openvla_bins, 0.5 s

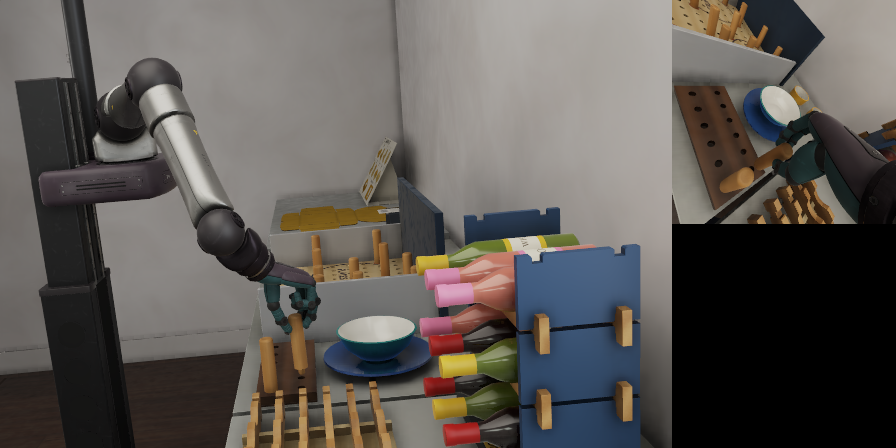R -73 178 1276, 16 95 25, 77 -28 57, 18, tips 15 31 124, 24 63 125, 6 63 125, -9 40 60, -21 39 54. Base. Camera 556, -8 -98 -19

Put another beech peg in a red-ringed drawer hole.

114 55 174 128 102 123 8 128 128 128 128 128 128 128 128 128 127 129 126 128 129 127 128 128 128
